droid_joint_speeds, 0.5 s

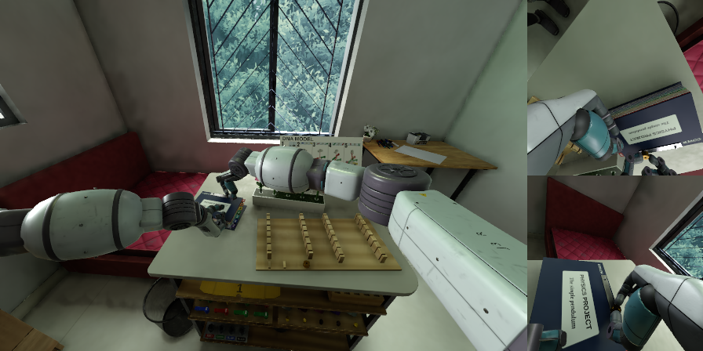R joints 113 13 -93 71 66 -50 31, 889 158 54, 0 0 -100, 81 58 0, 3, tips 25 42 132, 27 76 134, 9 54 92. L joints 112 57 -99 119 -134 47 73, 763 167 76, 94 -25 -25, 30 19 94, 0, tips 22 -43 153, 24 -73 155, 9 -54 93. Torso joints 381. Base. Head 0 32. Camera 240 -1 573, 85 0 -53, 0 -100 0

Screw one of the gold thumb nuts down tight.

[-0.04, -0.25, 0.04, -0.02, -0.69, -0.99, 1.79, 1.00, 0.002, 0.019, -0.008, 0.002, -0.017, -0.008, 0.000, 0.000, -0.012, 0.00, 0.00, 0.00, 0.00, 0.00, 0.00, 0.00, 0.93, 0.000, 0.000, 0.000, 0.000, 0.000, 0.000, 0.000, 0.000, 0.000, 0.000, 0.000, 0.000, 0.000, 0.00, 0.00]
